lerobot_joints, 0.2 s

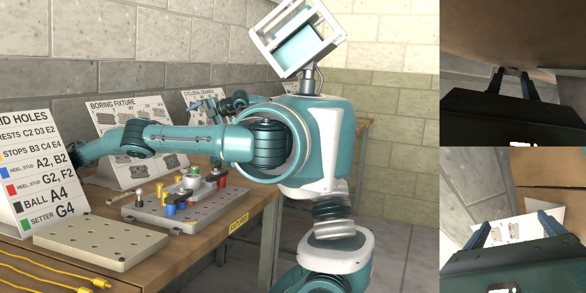R joints 75 81 -69 110 -122 43 -51, 567 -394 171, 87 7 -49, -49 1 -87, 100. L joints 88 9 -122 36 52 -56 -86, 763 272 17, 66 53 -54, -63 78 0, 35. Torso joints 333. Base. Camera -266 1133 431, 42 -89 -20, -90 -44 6
{"right_j1.pos": 75.4, "right_j2.pos": 81.3, "right_j3.pos": -69.3, "right_j4.pos": 110.4, "right_j5.pos": -121.5, "right_j6.pos": 43.0, "right_j7.pos": -50.7, "right_grip.pos": 91, "left_j1.pos": 87.7, "left_j2.pos": 8.7, "left_j3.pos": -122.0, "left_j4.pos": 36.1, "left_j5.pos": 52.2, "left_j6.pos": -56.2, "left_j7.pos": -86.1, "left_grip.pos": 32, "t1.pos": 333.1, "forward.pos": 0.0, "left.pos": 0.0, "turn_left.pos": 0.0}

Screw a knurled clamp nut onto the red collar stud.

{"right_j1.pos": 75.4, "right_j2.pos": 81.4, "right_j3.pos": -69.3, "right_j4.pos": 110.4, "right_j5.pos": -121.5, "right_j6.pos": 43.0, "right_j7.pos": -50.7, "right_grip.pos": 91, "left_j1.pos": 89.7, "left_j2.pos": 10.2, "left_j3.pos": -122.2, "left_j4.pos": 41.6, "left_j5.pos": 51.3, "left_j6.pos": -58.7, "left_j7.pos": -83.6, "left_grip.pos": 24, "t1.pos": 333.2, "forward.pos": 0.0, "left.pos": 0.0, "turn_left.pos": 0.0}
